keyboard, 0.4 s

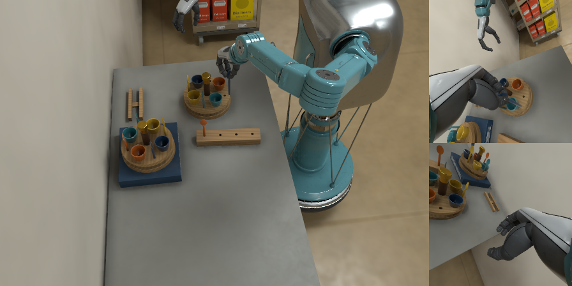R -116 1001 1265, 0 100 0, -81 0 -59, 44, tips 15 17 125, 21 76 126, 5 76 125. L 31 979 989, 0 100 -1, 65 -1 -76, 2, tips 15 -38 124, 21 -54 126, 4 -54 125. Base. Camera 1170, -1 81 59, 100 2 0

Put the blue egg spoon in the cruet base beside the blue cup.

L> a32 r6 w53 q15 x2
